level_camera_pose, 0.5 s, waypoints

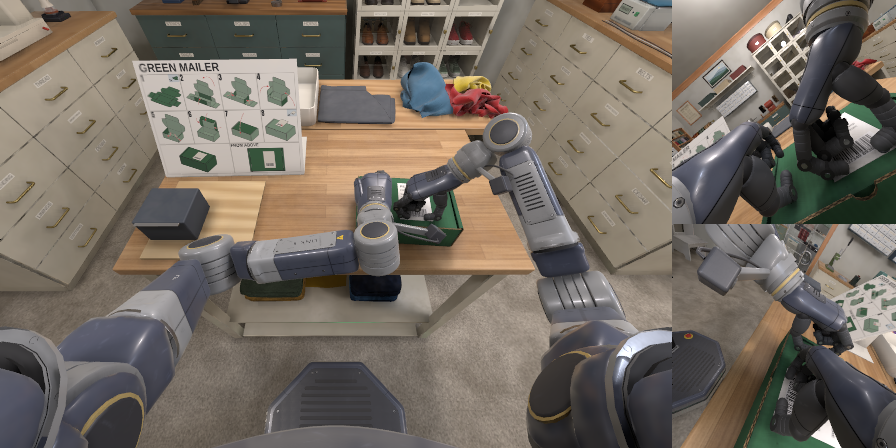R 187 474 354, -2 99 -16, -99 0 11, 17, tips 16 25 105, 17 69 107, 6 44 73, -10 41 65, -22 40 59. L 97 454 407, 5 84 54, -6 54 -84, 9, tips 17 -30 106, 17 -65 108, 6 -43 74, -10 -40 66, -21 -39 59. Base. Head 0 54. Camera 543, 0 81 59, 100 0 0
R547618339498599484401500511017t500500500i500500500m500500500r500500500l500500500 L524613352505584554494554416009t500500500i500500500m500500500r500500500l500500500 B500500500 E500500

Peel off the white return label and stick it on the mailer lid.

R549610338498598483401500511022t502493510i498507510 L522606352505584555494555417025t499516503i499488500 E499500
